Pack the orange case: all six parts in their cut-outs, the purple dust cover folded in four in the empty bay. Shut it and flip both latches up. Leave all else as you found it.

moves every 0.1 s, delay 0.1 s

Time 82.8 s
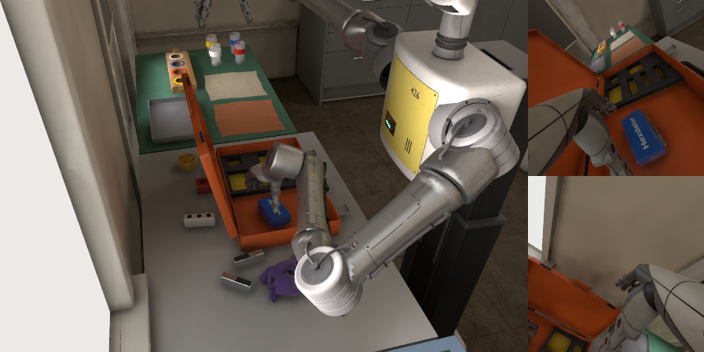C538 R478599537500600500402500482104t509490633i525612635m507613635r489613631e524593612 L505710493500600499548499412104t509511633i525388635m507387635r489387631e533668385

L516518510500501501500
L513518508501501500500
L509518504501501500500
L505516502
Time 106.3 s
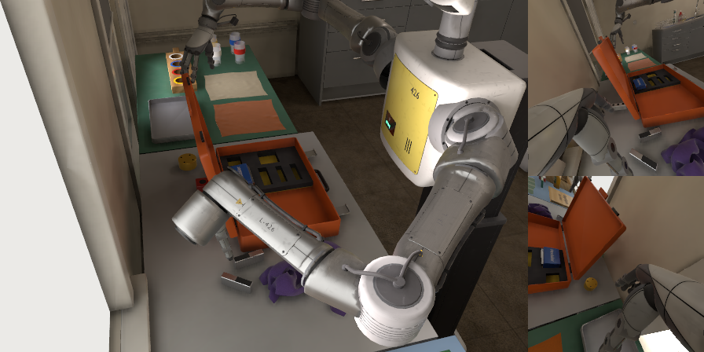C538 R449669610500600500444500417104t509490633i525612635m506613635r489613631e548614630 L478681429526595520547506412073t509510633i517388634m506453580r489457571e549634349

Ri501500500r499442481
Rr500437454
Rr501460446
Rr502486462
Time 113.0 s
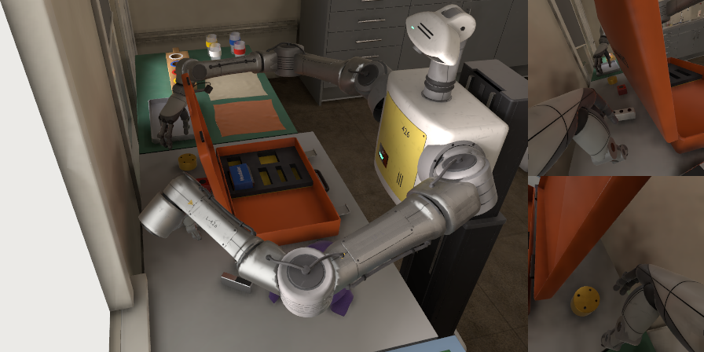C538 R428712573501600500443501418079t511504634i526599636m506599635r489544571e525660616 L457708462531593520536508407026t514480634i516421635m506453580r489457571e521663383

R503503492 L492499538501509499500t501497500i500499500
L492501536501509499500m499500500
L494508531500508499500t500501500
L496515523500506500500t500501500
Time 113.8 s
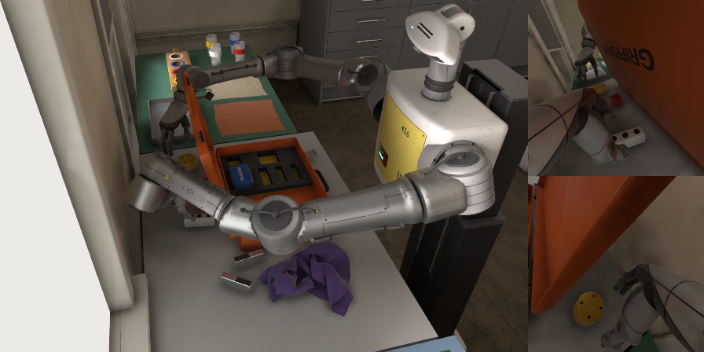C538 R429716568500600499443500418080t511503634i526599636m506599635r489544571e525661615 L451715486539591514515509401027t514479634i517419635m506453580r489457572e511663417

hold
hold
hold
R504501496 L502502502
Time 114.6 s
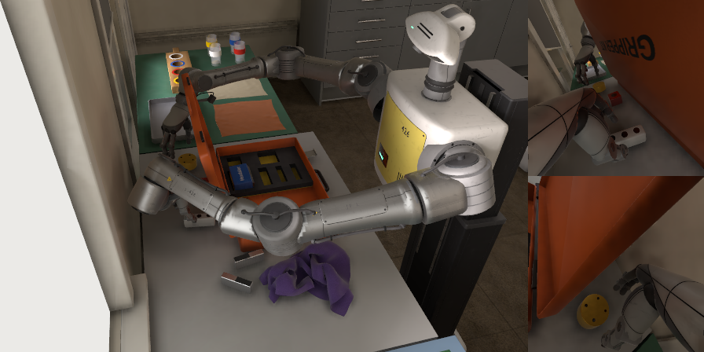C538 R432718566500600500443500418080t511503634i526599636m506599635r489544571e527662616 L452718488538592514515509401027t514479634i517419635m506453580r489457572e512665418

R510516494 L506515504e502506505
R507514498 L505512501500499501500e501506504
R505510499 L505508500
R503505500 L504504499
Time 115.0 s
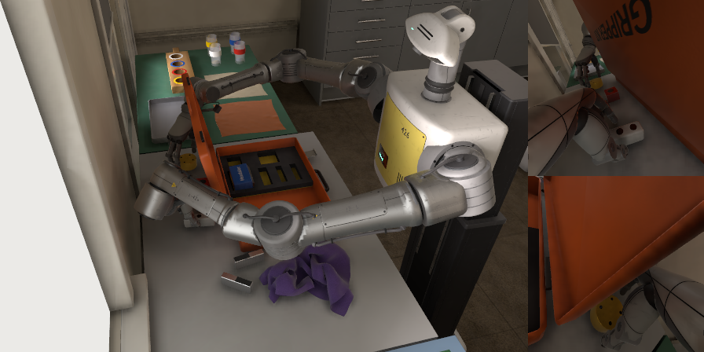C538 R436725563500600500443500418080t511503634i526599636m506599635r489544571e529665617 L454725490538592514515509402027t514479634i517419635m506453580r489457572e513669418

hold
hold
hold
hold
hold
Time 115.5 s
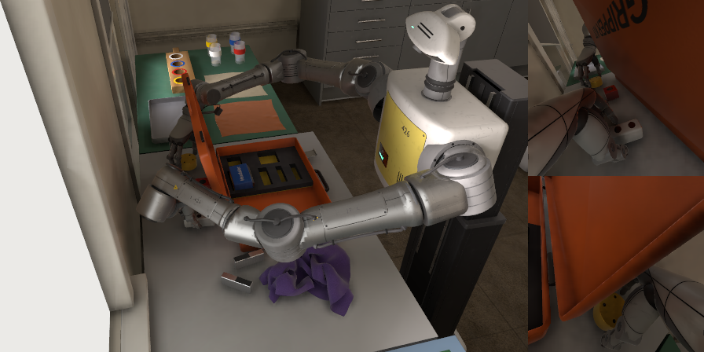C538 R436727563500600500443500418080t511503634i526599636m506599635r489544571e529666617 L454726490537592514515509402027t514479634i517419635m506453580r489457572e513670418

L503498499
hold
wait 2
Rt500502500i500497500m500496500 Lt501496500i500503500
Rt501504500i500496500m500495500 Lt501495500i500504500
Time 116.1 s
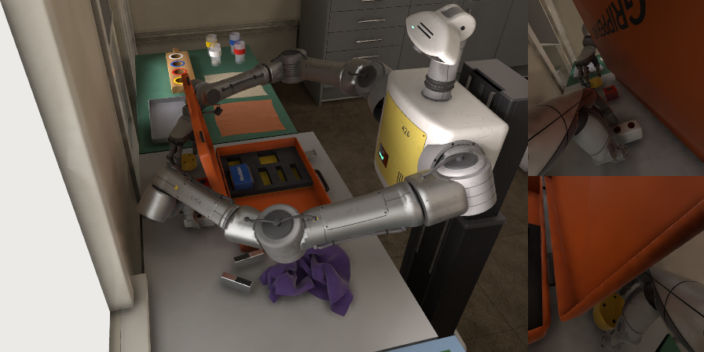C538 R436727563500600500443500418080t511503634i526599636m506599635r489544571e529666617 L454726490537592514515509402027t514479634i517419635m506453580r489457572e513670418

Ri500496500 Lt501495500i500504500
Rt501504500i500496500m500495500 Lt501496500i500504500
Rt501504500i500496500m500495500 Lt501496500i500504500
Ri500496500m500495500 Li499504500
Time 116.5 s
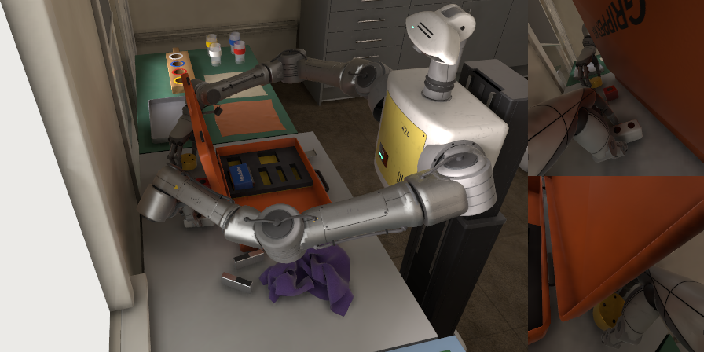C538 R436727563500600500443500418070t512508634i526594636m506593635r489544571e529666617 L454726490537592514515509402019t515474634i517424635m506453580r489457572e513670418

Rt501504500i500495500m500495500 Lt500496500i499504500
Rt501504500i500495500m500495500 Lt501496500i500504500
Rt501504500i500495500m501495500 Li500505500
Rt501504500i500495500m501495500 Lt500496500i500505500
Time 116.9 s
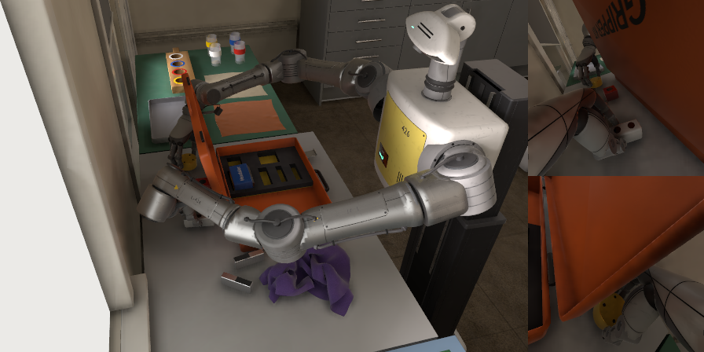C538 R436727563500600500443500418060t512512634i526588636m506587635r489544571e529666617 L454726490537592514515509402012t515469634i517428635m506453580r489457572e513670418

Rt500499500i500495500m501500500 Lt500501500i500501500
Rt500505500i500498500m500497500 Lt501489497i502511497m500500499r500500498
R502499499t501518498i499493499m499492498r500500497 Lt502478493i503522492m500500497r500500497
Rt502530495i499488498m499486496 Lt503469488i505530488m500500496r500500497
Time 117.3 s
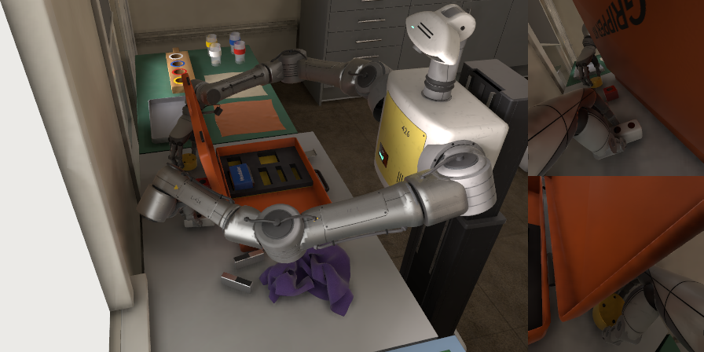C538 R436727563500600500443500418058t512512634i526585636m507585636r489544571e529666617 L454726490537592514515509402010t516468634i517430635m506453580r489457571e513670418

Rt503534493i499485497m499485495r500500497 Lt503471488i505528488r500500497
Rt503534493i499483497m500483496r500500497 Lt503470488i505529488m500500497r500500497
Rt503534493m500483496r500500497 Lt503470488m500500497r500500497
Rt503533493r500500497 Lt503471489i504529488m500500497r500500497
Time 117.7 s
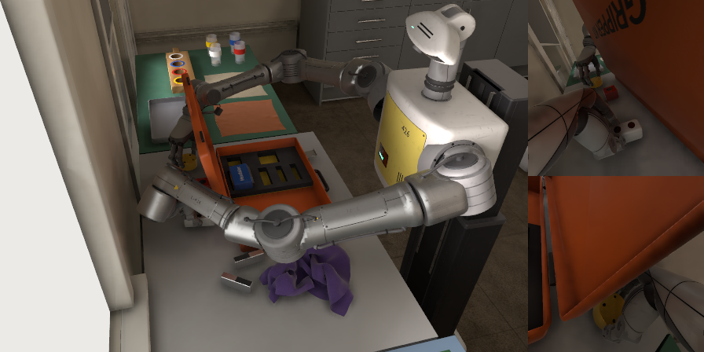C538 R436727563500600500443500418054t513514634i526584635m507584635r489544567e530666618 L454726490537592514515509402008t516466634i520431635m507453575r489457567e513670418

Rt503534493r500500497 Lt503471489m500500497r500499497
R500496499t503534493r500501497 L501495499t503471489m500500497r500499497
R499491499t503534493r500501497 L499490498t504471488m500500497r500499497
R497483498t503534492r500501497 L497482497t504471488m500500497r500499497
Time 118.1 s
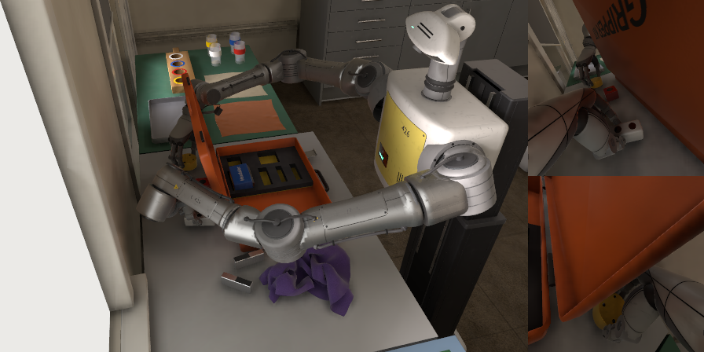C538 R436727563500600500443500418054t513514634i526584635m507584635r489544564e529666617 L454726490537592514515509402008t516467634i520431635m507453572r489456564e513670417

R495476498t503534492r500501498 L495474496t504471488m500499497
R493471501t503534492 L497473488500498500500t504471488r500499499
R492470507t503533493r500502499 L501478475500494501500t505471488m500499499r500498499
R493471515t503533493 L507484463500490502500e508500447
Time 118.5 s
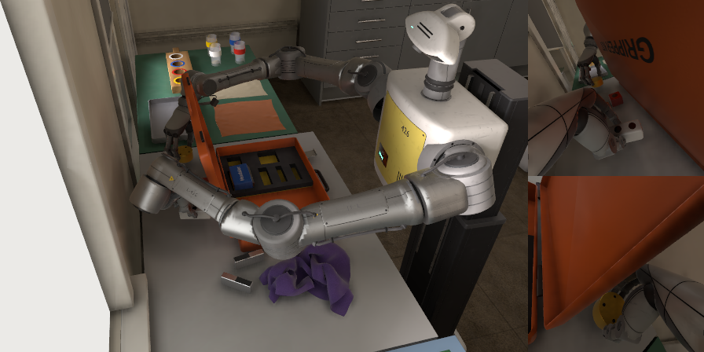C538 R433717564500600500443500418054t513514634i526585635m507584635r489546561e528662617 L452716487537592514518508402009t516466634i520431635m507452568r489455561e512665416

R494472523t503533493 L512488457499489502500e514500441
R497473526500502501500t503533492 L514491456499488502500e519499442
R501476523500505501500t503533492 L513492456500488502500
R504481516500509500500t503533493 L513492456500488501500
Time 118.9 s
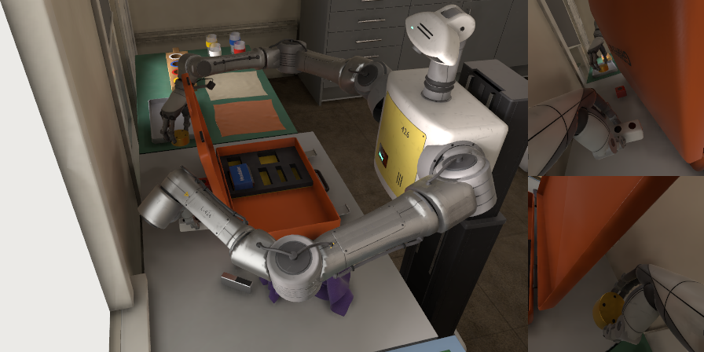C538 R430706573499600500441500419054t513514634i526584635m507584635r489547560e528657618 L456712469530594519533508406009t516466634i520431635m507452568r489453560e518665390

R506486507500512500500t503533493 L513492456500488501500
R507490501501512500500t503533493 L512492455499487502500
R507494498500508500500t503533493 L512491456499486502500e529492459
R504496499500505500500t503533493 L513488460499488502500e526488465
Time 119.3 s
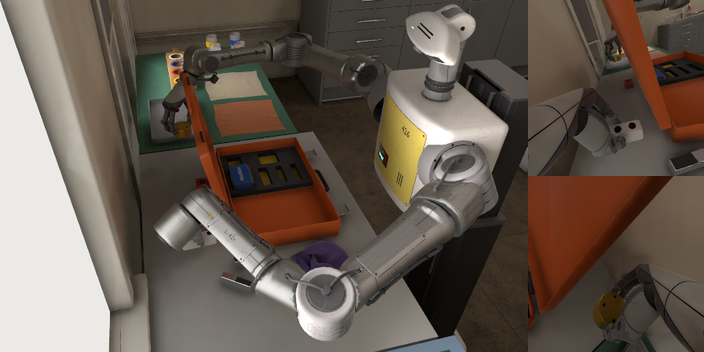C538 R432701576500600500429500429054t513514634i526584635m507584635r489547560e532653622 L460709451523595523550508414009t516466634i520431635m507452568r489453560e530664369

Rt503533493 L513483466499491501500e522485472
Rt503533493 L511484473498490501500t507471488e519487478
R502498499t503533493 L509490480498486501500t507471488e517490482
Rt503533493 L509495484498483501500t507471488
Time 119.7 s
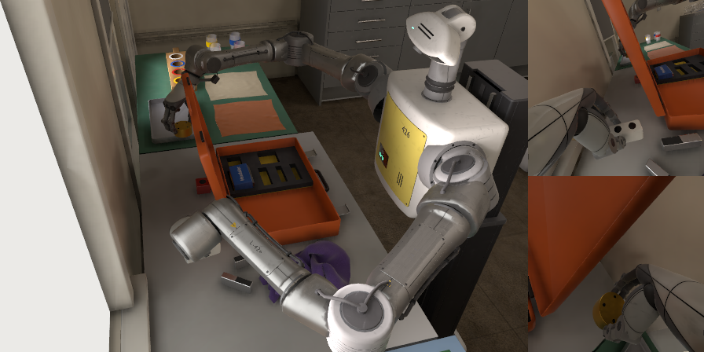C538 R433701576500600500427500431054t513514634i526584635m507584635r489547560e533652623 L464703438517596524564508423009t516466634i520431635m507452568r489453560e541658355

Rt503533493 L510497485497482501500t508471488
Rt503533493 L511497483497482501500t508471488
Rt503533493 L512497482497482501500t508471488
Rt503533493i497483497 L512498481497482502500t508471488
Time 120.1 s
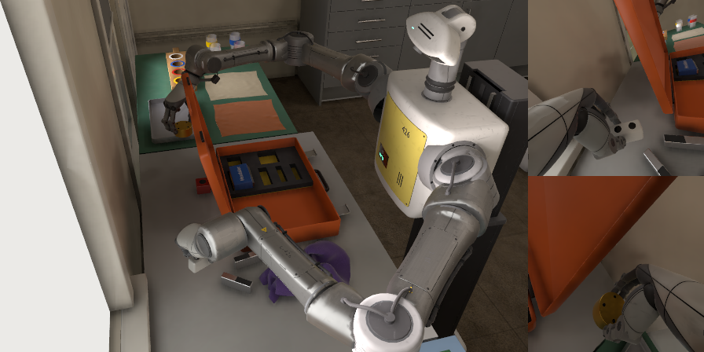C538 R433701576500600500427500431054t513514634i526584635m507584635r489547560e533652623 L468702431509597523582506443009t516466634i520431635m507452568r489453560e550654348

Rt503533493 L512498482497482502500t509471488
Rt503533493 L512498481497482501500t509471488
Rt503533493 L511498481497482501500t509471488
Rt503533493 L511498482497482502500t509471488
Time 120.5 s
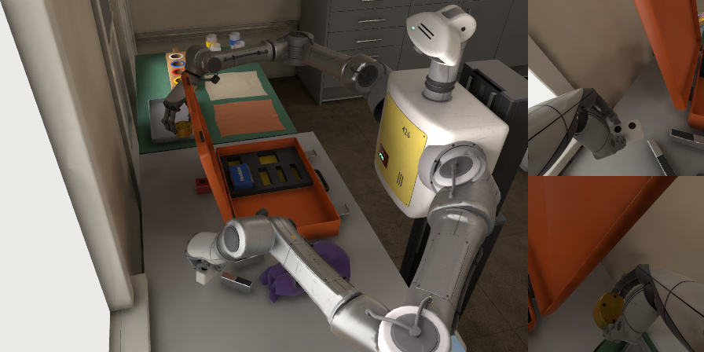C538 R433701576500600500427500431054t513514634i525585635m507584635r489547560e533652623 L472701423501598520594506466009t516466634i520431635m507452568r489453560e559655342

Rt503533493 L510497483497483502500t509471488
Rt503533493 L509498486498486501500t510471488
Rt503533493 L507499490498490500500t510471488
Rt503533493 L504499494499495500500t510471488
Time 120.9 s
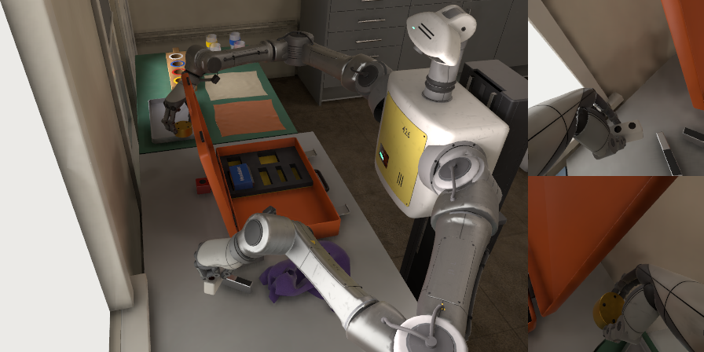C538 R433701576500600500427500431054t513514634i525585635m507584635r489547560e533652623 L475701417495598517599507487009t516466634i520431635m507452568r489453560e564657339

Rt503533493 Lt510471488
Rt503533493 Lt510471488
Rt503533493 L501499499499500500500t511471488
Rt503533493 Lt511470488
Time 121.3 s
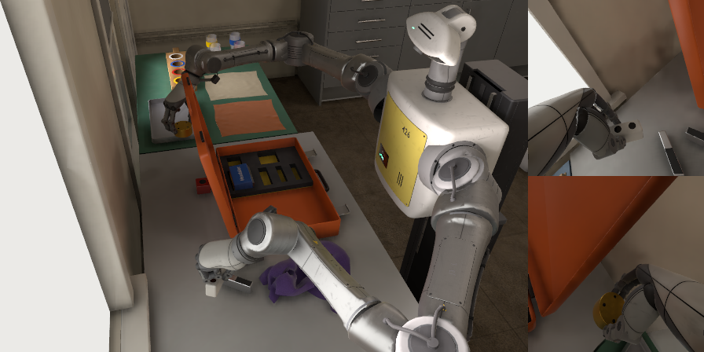C538 R433701576500600500427500431054t513514634i525585635m507584635r489547560e533652623 L476701415495599516599507491009t516466634i520431635m507452568r489453560e565657339

Rt503533493 L502499500t511470488
Rt503533493 Lt511470488
Rt503533493 Lt511470488 B498498500
Rt503533493 L501499499t512470488 B494493501
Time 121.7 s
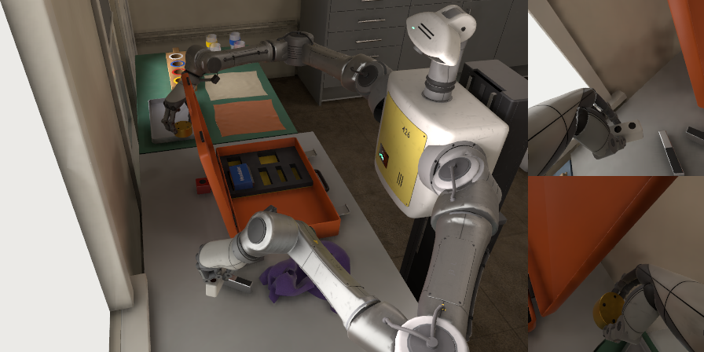C538 R433701576500600500427500431054t513514634i525585635m507584635r489547560e533652623 L476701416495599515599507491009t516466634i520431635m507452568r489453560e565657339

Rt503533493 Lt512470488 B487486502
Rt503533493 Lt512470488 B479478503
Rt503533493 Lt512470488 B472470503
Rt503533493 Lt513470488 B466463504
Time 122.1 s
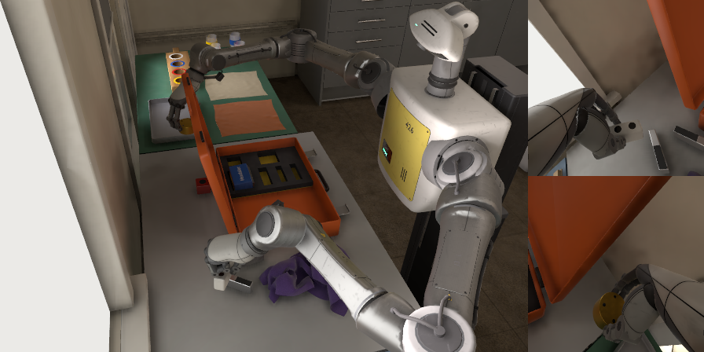C538 R436701581500600501428501431054t513514634i525585635m507584635r489547560e537652629 L480701420495599515599507492009t516466634i520431635m507452568r489453560e570657345

Rt502533493 Lt513470488 B462458505
Rt502533493 Lt513470488 B458455505
Rt502533493i499484497 Lt513470488 B455452505
Rt502533493 Lt513470488 B454450506
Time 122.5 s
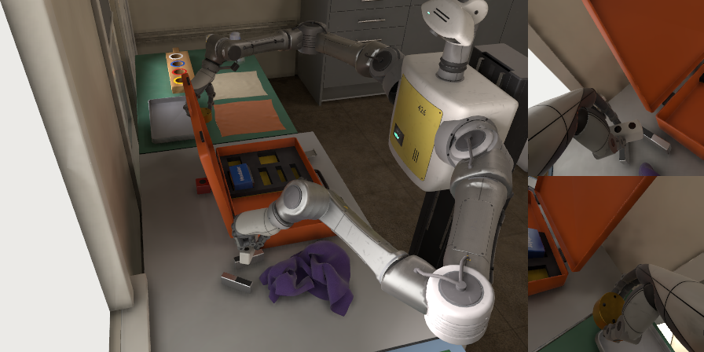C538 R449701601500600500429500430054t513514634i525585635m507584635r489547560e547652647 L495701442494599515600507493009t516466634i520431635m507452568r489453560e584657364

Rt502533493 Lt514470488 B453449506
Rt502533493 Lt514470487 B454450506
Rt502533493 Lt514470487 B456452505
Rt502533493 Lt514470487 B459456505
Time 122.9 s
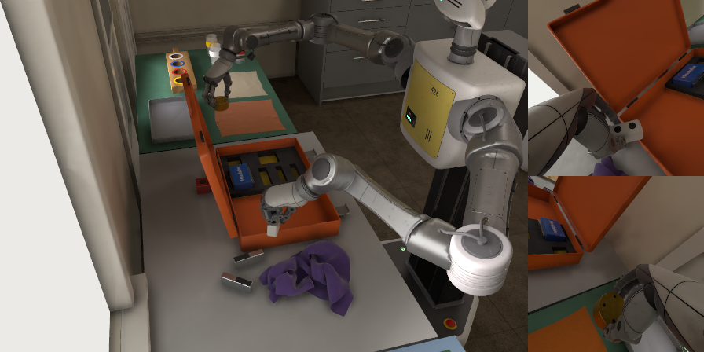C538 R463701623500600500430500429054t513514634i526585635m507584635r489547560e560652670 L512700464494599515600507495008t516466634i520431635m507452568r489453560e601657388

Rt502533493 Lt514470488i502530487 B463460505
Rt502533493 Lt514471488 B468465504
Rt502533493 Lt515470488i503529488 B474472503
Rt502533493 Lt515470487i505527489 B481480502
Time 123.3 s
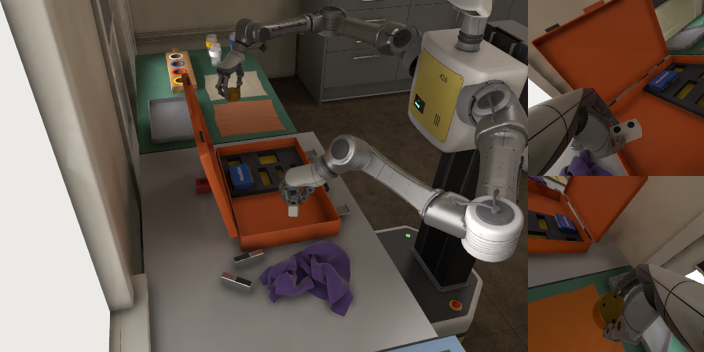C538 R473701640500600500431500428054t513514634i526585635m507584635r489547560e569652689 L524700482494599514600507496009t516466634i516431635m507452568r489453560e615657408

Rt502533493 Lt515470487 B489488502
Rt502533493 L501500497501500500500t514470488
Rt502533493 Lt514471488i505528489
Rt502533493 L501500499t514471488
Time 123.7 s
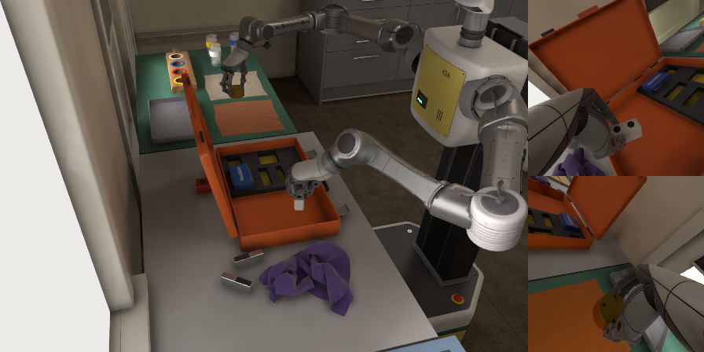C538 R475701644500600500431500427054t513514634i526585635m507584635r489547560e572652696 L527701486494599515600507497008t516466633i516430635m507452568r489453560e620657415

Rt502533493 Lt514471488
Rt502533493 Lt514471488
Rt502533493 Lt514471488
Rt502533493 L501499499t514471488
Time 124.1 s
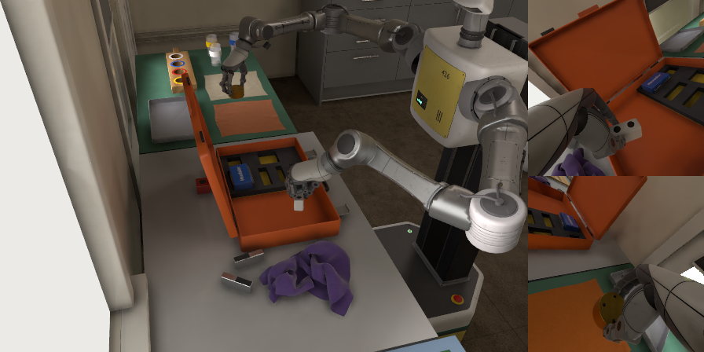C538 R475701644500600500431500427054t513514634i526585635m507584635r489547560e573652696 L527701486494599515600507497008t516466633i516430635m507452568r489453560e620657415

Rt502533493 Lt514471488
Rt502533493 Lt514471488
Rt502533493 Lt514471488
Rt502533493 Lt514471488i505529488
R503498496t502533493 Lt514471488
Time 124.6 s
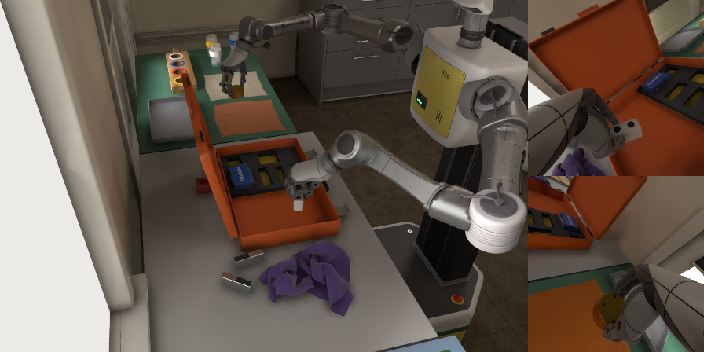C538 R475701644500600500431500427054t513514634i526585635m507584635r489547560e573652696 L527701486494599515600507497008t516466633i517430635m507452568r489453560e620657415

R505498490t502533493 Lt514471488
R510499479t502533493 Lt513471488
R514499467500501500500t502533493m499483495 Lt513471488
R518499456t502533493 Lt514471488
